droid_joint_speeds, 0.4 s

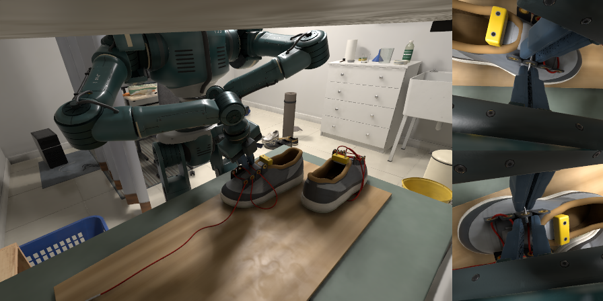R joints 65 30 -83 106 -94 72 67, 359 -3 112, -20 39 -90, -4 91 40, 12. L joints 88 3 -118 125 -133 90 -51, 324 1 105, 53 4 -85, -2 -100 -6, 2. Torso joints 493. Base. Camera 832 -354 447, -77 46 -45, 53 85 -6

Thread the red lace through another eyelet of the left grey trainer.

[0.06, 0.00, 0.05, 0.01, 0.07, 0.06, 0.01, 0.89, -0.03, -0.04, -0.02, 0.04, -0.02, 0.06, 0.08, 1.00, 0.000, 0.000, 0.000, 0.000]
